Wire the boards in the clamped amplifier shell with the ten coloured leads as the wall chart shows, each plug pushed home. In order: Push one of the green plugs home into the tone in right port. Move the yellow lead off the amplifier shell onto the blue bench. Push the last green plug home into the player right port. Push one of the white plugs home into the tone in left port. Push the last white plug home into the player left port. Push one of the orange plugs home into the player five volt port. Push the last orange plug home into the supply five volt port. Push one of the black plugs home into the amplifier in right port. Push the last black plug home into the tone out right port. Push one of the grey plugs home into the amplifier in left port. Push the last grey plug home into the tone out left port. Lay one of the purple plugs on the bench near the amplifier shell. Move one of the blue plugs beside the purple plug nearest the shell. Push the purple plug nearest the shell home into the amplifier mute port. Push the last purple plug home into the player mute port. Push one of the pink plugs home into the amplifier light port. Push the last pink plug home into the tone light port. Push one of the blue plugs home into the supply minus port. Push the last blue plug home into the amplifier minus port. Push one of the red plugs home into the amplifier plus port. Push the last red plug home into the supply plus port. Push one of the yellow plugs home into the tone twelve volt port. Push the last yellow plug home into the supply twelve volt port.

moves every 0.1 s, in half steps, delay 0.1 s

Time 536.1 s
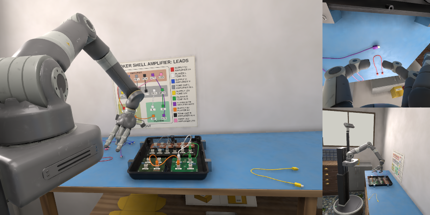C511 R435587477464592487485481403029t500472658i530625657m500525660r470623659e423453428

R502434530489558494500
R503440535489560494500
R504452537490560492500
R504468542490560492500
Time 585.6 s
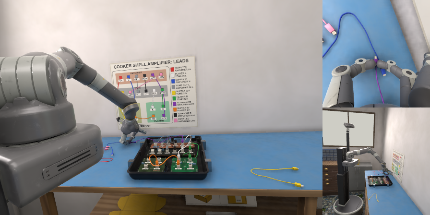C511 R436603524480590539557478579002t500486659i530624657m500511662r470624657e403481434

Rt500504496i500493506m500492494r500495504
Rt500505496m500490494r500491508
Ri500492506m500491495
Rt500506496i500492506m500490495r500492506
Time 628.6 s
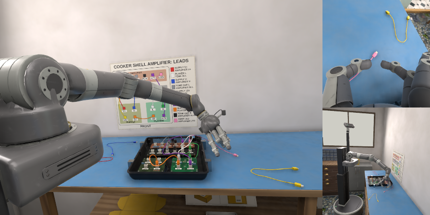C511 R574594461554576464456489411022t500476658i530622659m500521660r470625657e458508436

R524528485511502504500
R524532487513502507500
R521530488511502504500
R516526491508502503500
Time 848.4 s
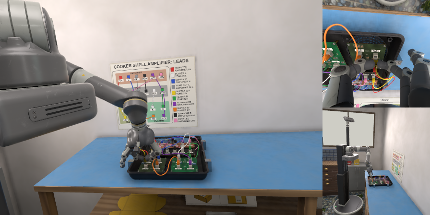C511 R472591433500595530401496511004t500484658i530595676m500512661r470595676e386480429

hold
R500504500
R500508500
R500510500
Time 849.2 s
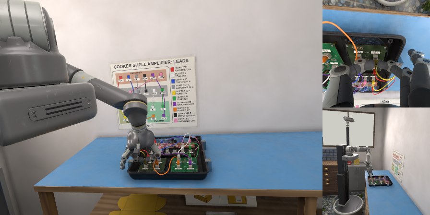C511 R472593433500596530401496511004t500484658i530595676m500512661r470595676e386481429

Rm500490494
R500504500t500507496m500488494
Rt500508495m500487492
Rt500509494m500485491
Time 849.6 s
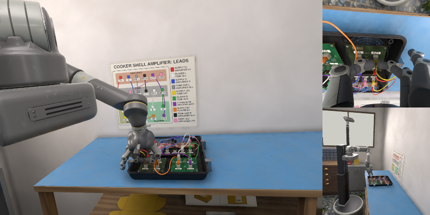C511 R472594433500595530401496511004t500484658i530595676m500512661r470595676e386481429

Rt500510494m500483490
Rt500511493m500482489
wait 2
R499504502489500502500
R499504502473500503500
R499504502467500503500e491504495
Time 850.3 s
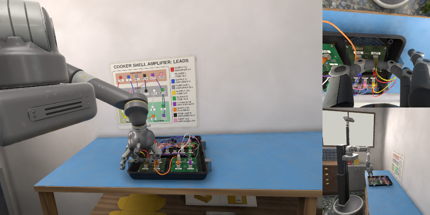C511 R472594433499597524401496511004t500484658i530595676m500512660r470595676e386481429

R499504502469500504500
R500506500473500503500
R502506501480500502500
R500506500489500500500
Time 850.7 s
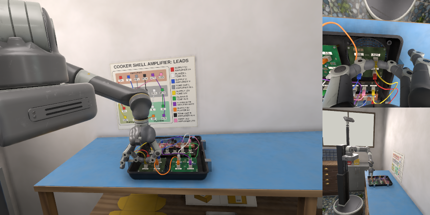C511 R472594433497600505401497512004t500485658i530595676m500512660r470595676e385481429

R500506500496500501500
hold
hold
R499508497t500516490i500501500m500475483r500501500
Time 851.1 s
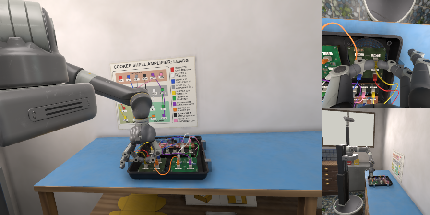C511 R472594433497600501401497512004t500485658i530595676m500512660r470595676e385481429

R499512496m500473482
R499514496t500517489m500473481r500499500
R501516498i500499500r500499500
R500518500
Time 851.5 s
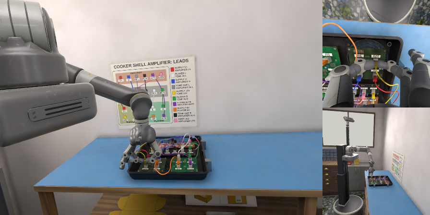C511 R472594433497600501401497512004t500485658i530596676m500512660r470595676e385482429

R500518500
hold
hold
R500504500
R500498500500500500500m500473482e497506497
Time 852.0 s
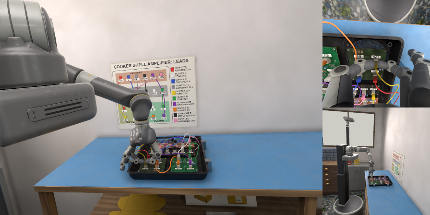C511 R472595433497600501401497512004t500485658i530595676m500512660r470596675e385482429

R500498500t500512492i500508497m500480487r500505498e497506497
R500498500t500503497i500516491m500493495r500518490
Rt500497500i500522487m500504499r500522487
Rt500496500i500520487m500505499r500520487
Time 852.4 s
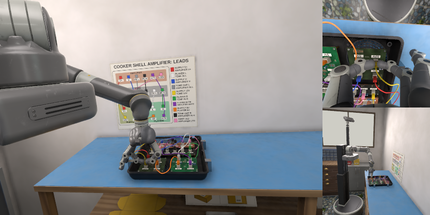C511 R472595433498600501401498512004t500485658i530601673m500512661r470601673e385483428

Rt500496500i500514490m500506500r500515489
Rt500496500i500509493m500504500
Rm500501500
R502498501i500505496
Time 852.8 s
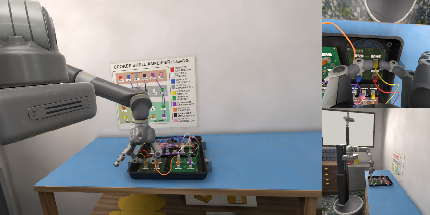C511 R472595433497600501401497512013t500481658i530621661m500517660r470623659e385483428

R501492503i500502498
R502488507i500501499
R501490509
R499492508497500501500
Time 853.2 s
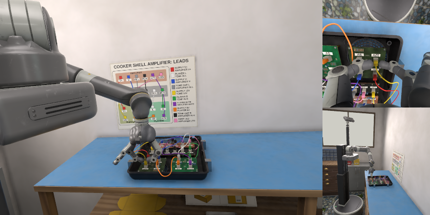C511 R472593434497600501401497512014t500480657i530624657m500517660r470623659e385482429

R500496506
hold
Rt500501500
Rt500504500m500496500
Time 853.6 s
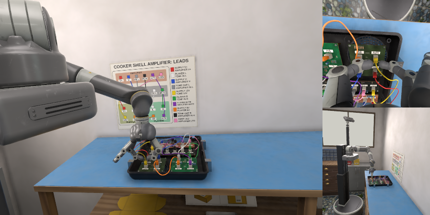C511 R472592435497600500401497512014t500480658i530625657m500517660r470623659e385481429

Rt500505500m500495500
hold
Rt500504500m500495500
Rt500504500m500495500
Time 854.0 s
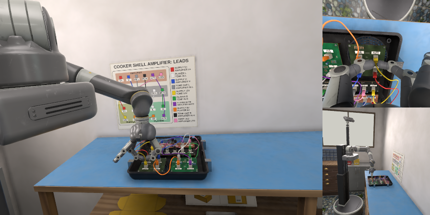C511 R472592435497600500401497512005t500484658i530625657m500513660r470623659e385481429

Rm500495500
Rt500504500m500495500
Rt500504500m500495500
Rt500505500m500495500
Rt500500499m500498499
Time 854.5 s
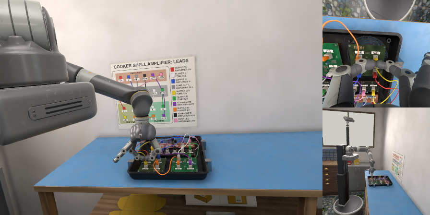C511 R472592435497600500401497512000t500487658i530625657m500508661r470623659e385481429

Rt500507496i500497502m500488493r500500499
Rt500513491i500494505m500479485r500497503
Rt500518488i500493506m500473480r500493506
R500504500i500492506r500492506
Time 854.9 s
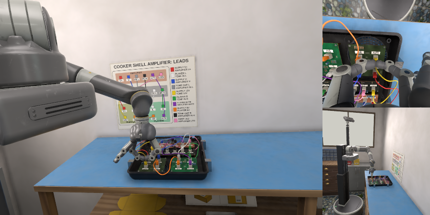C511 R472592435497600500401497512000t500488658i530622659m500507661r470620661e385481429

R500508500i500492506r500492506
R500508500i500492506r500493505
R500510500i500492505r500493505
R498512499i500492505r500494504
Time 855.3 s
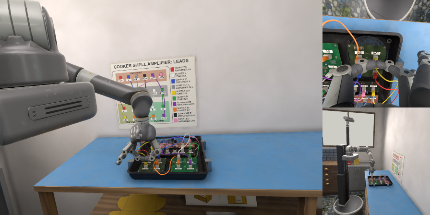C511 R472593435497600500401497512000t500489658i530613666m500507660r470612668e385481429

R498512499i500492505
R500514500i500492505r500499500
R500516500i500492505r500499500
Ri500494503r500498501
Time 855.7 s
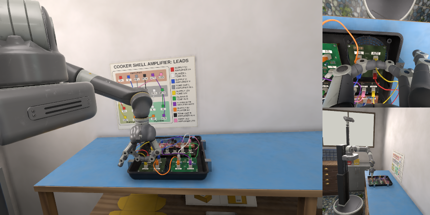C511 R472594435497600500401497512000t500489657i530604672m500507660r470606672e385481429

Rt500516490r500495503
Rr500495503
Ri500498501
Ri500497501
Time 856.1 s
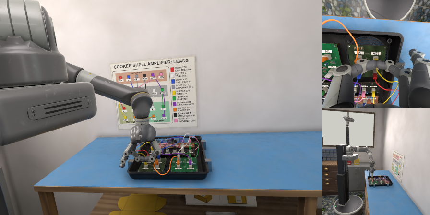C511 R472594435497600500401497512000t500489657i530597675m500507659r470602674e386481429

hold
Ri500499500m500474482
R500506500t500510493i500508496m500482488r500506496
R500498500500500500500t500500498i500517491m500497496r500517489
R500498500t500493500i500527483m500508500r500518488
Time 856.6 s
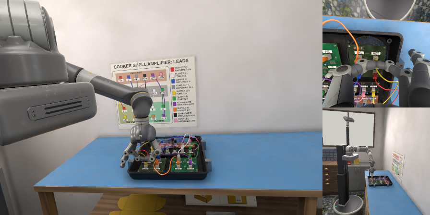C511 R472593435497600500401497512000t500489657i530598675m500507659r470603673e386481429

R500500500t500496501i500523484m500506501r500515489
R501496498t500488501i500513490m500515501r500509492
R503490499499500496500t500490501i500505495m500511501r500507494
R504480495498500487500t500493500i500502498m500507500e465508479
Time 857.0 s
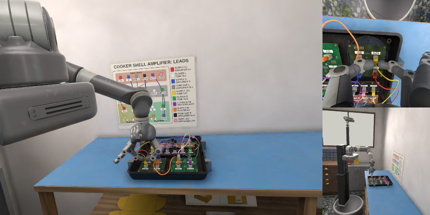C511 R472592435498600500401498512012t500482658i530623659m500517660r470621660e385480429

R503470491497500478500i500504497e439516462
R502460488496500465500
R505452487493500453500i500503497
R504444489492500444500e391514400
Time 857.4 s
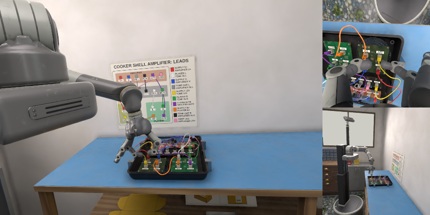C511 R474585433519598498403519512021t500477657i530624657m500521660r470625657e372483420

R505440493491500440500e405498401
R507436498493502449500e430504416
R509434503496506463500e457512440
R520438509498516482500e496494494
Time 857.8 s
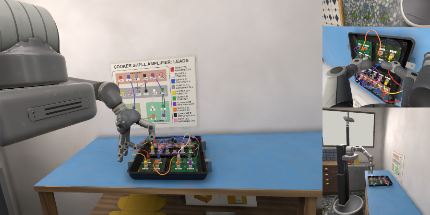C511 R476571431554584492417554512021t500477657i530625657m500521660r470625657e352484401

R533444516501528503500e533468550
R545458522504538518500
R553468525506544525500
R557474526509546529500
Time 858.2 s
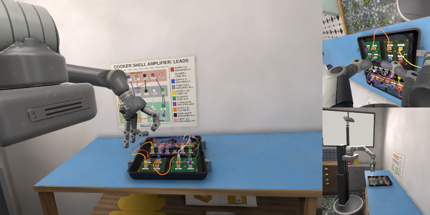C511 R483560435547587482419550532022t500477657i530625657m500521660r470625657e359477409

R555478524510546531500
R555480524510548531500
R557480524510548531500
R557482524511548534500e658440545
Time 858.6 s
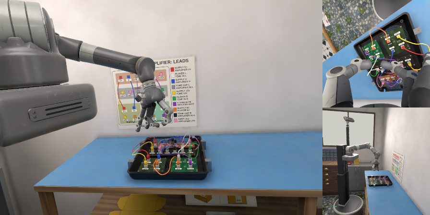C511 R495555440518596477428529563022t500477657i530625657m500521660r470625657e388460429

R557480524511550534500e654456531
R556480522512550532500e643482521
R556482522514550532500e636502512
R554486521513552534500e645492498
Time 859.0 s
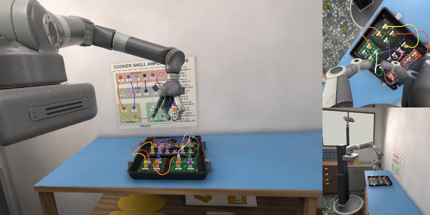C511 R507550446486598484453507588022t500477657i530625657m500521660r470625657e421451437

R556486522513552536500e653474480
R556484522513552536500
R552484520513552534500
R546486520515548531500
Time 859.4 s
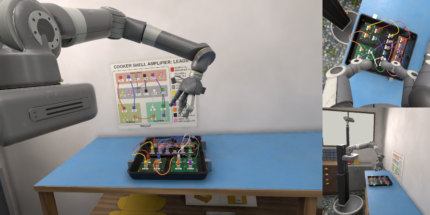C511 R519547451458591504492492599022t500477657i530625657m500521660r470625657e453448433

R536488517512540525500
R525492513510528519500
R514496509507518511500
hold
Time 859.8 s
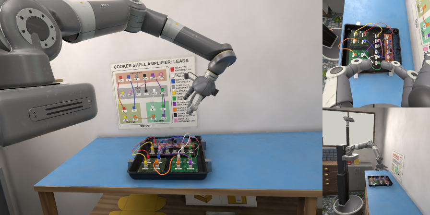C511 R526544454447582523520486597022t500477657i530625657m500521660r470625657e474444424

R499500502502502501500
hold
hold
hold
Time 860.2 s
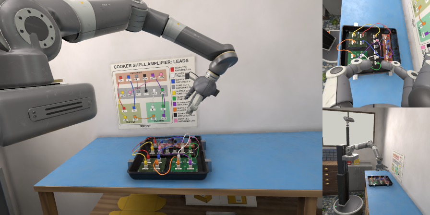C511 R526544455447581525522485596022t500477657i530625657m500521660r470625657e476444423

hold
hold
hold
hold
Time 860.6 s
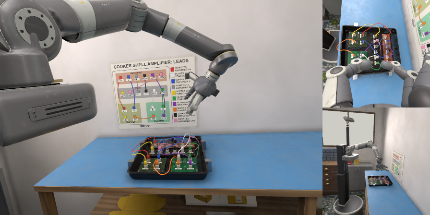C511 R526544455447581525522485596022t500477657i530625657m500521660r470625657e476444423

hold
hold
hold
hold
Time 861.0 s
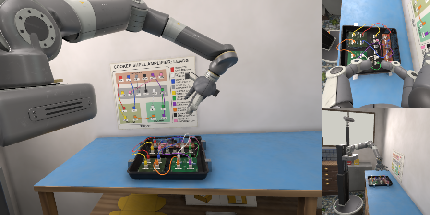C511 R526544455447581525522485596022t500477657i530625657m500521660r470625657e476444423

done
